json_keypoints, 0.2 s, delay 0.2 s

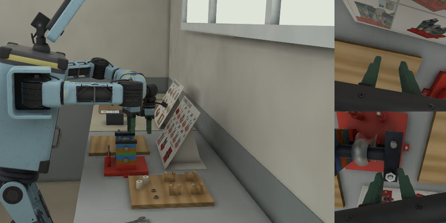R 416 30 163, 1 -1 -100, -18 98 -1, 28. L 546 226 100, 1 0 -100, -14 -99 0, 35. Base. Camera 70 -1742 648, 27 94 -22, 96 -27 3
{"right": {"points": [414.8, 31.8, 282.7, 419.7, 6.7, 163.1, 411.3, 54.1, 162.4]}, "left": {"points": [545.5, 226.3, 220.4, 542.5, 198.8, 100.4, 550.3, 253.7, 100.4]}, "base": [0.0, 0.0, 0.000]}

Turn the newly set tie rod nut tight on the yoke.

{"right": {"points": [414.7, 31.9, 282.6, 425.2, 21.1, 162.8, 405.6, 39.8, 162.4]}, "left": {"points": [545.5, 226.4, 220.3, 542.5, 198.9, 100.3, 550.3, 253.8, 100.3]}, "base": [0.0, 0.1, 0.000]}
